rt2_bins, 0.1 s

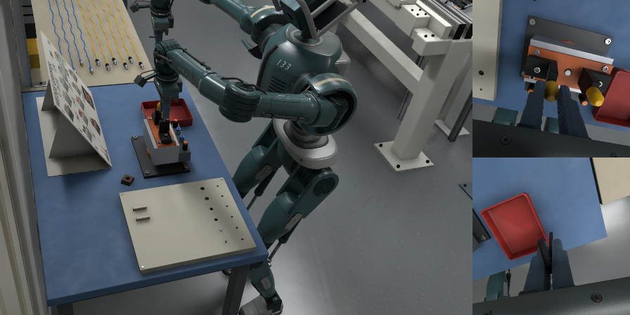R 390 -342 214, 1 0 -100, -14 -99 0, 5. L 450 -11 182, 0 1 -100, 0 -100 -1, 17. Base. Camera 821 1250 1155, -34 -68 -65, -93 34 13

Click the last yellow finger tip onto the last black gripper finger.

0 128 128 128 128 128 128 255 128 128 127 128 128 128 255 128 128 128
